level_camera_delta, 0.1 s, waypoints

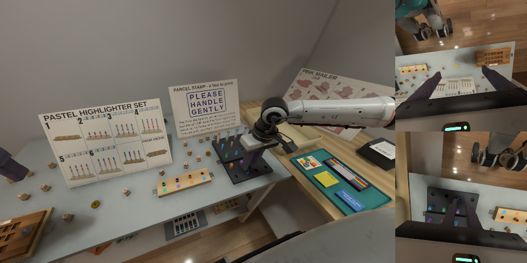R 205 458 303, -1 100 -1, -95 -1 -31, 26. L -398 219 107, 0 100 0, -94 0 -33, 128. Base. Head -19 42. Camera 1312, 0 67 74, 100 0 0

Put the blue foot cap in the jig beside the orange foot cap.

R506536500501500499500 L499501499 B500500500 E501500
